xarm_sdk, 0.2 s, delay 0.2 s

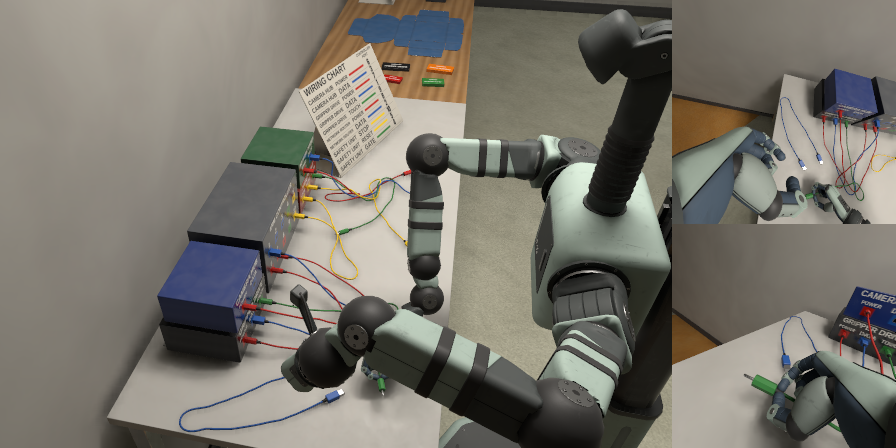R 398 140 841, -11 57 -82, 98 20 1, 0, tips 14 30 91, 17 44 92, 5 37 53, -8 36 47. L 477 317 1151, -11 -84 -52, -64 -35 69, 15, tips 14 -20 90, 14 -58 92, 5 -36 63, -8 -34 55. Base. Camera 314 839 1867, 18 -74 -65, -97 -23 -1
right.set_servo_cartesian([398.3, 139.7, 840.7, 179.6, -35.4, 101.8])
right.set_gripper_position(0)
right.move_thumb(14.2, 30.0, 90.5)
right.move_index(16.6, 44.2, 91.8)
right.move_middle(5.5, 37.4, 53.0)
right.move_ring(-8.5, 36.0, 47.3)
left.set_servo_cartesian([477.4, 316.6, 1151.1, 127.3, -30.0, -28.2])
left.set_gripper_position(155)
left.move_thumb(13.7, -20.0, 90.3)
left.move_index(14.2, -58.1, 91.9)
left.move_middle(5.5, -36.4, 62.5)
left.move_ring(-8.2, -34.0, 55.3)
base.move(0.0, 0.0, 0.0)

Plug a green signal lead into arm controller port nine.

right.set_servo_cartesian([405.3, 129.3, 897.5, 182.0, -35.2, 95.7])
right.set_gripper_position(4)
right.move_thumb(15.3, 37.0, 87.5)
right.move_index(17.1, 38.4, 88.6)
right.move_middle(5.5, 37.6, 53.6)
right.move_ring(-8.5, 36.0, 47.2)
left.set_servo_cartesian([477.2, 316.7, 1151.2, 127.4, -30.1, -28.3])
left.set_gripper_position(149)
left.move_thumb(13.8, -19.9, 90.2)
left.move_index(14.2, -58.0, 91.9)
left.move_middle(5.5, -36.5, 62.7)
left.move_ring(-9.0, -34.0, 55.4)
base.move(-0.1, -0.1, 0.0)
